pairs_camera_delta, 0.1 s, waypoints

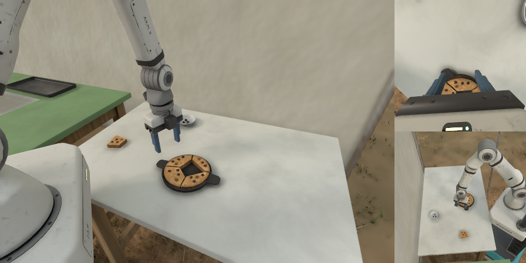R -97 39 677, 4 83 56, 72 -41 56, 68. Base. Camera 469, -3 -83 -56

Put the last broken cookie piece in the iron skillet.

position x=-117 y=-26 z=+43 rotation rx=+0.0 ry=-4.0 rz=-2.1 grip=+7 | base forward=-1 left=+0 turn_left=+0.0
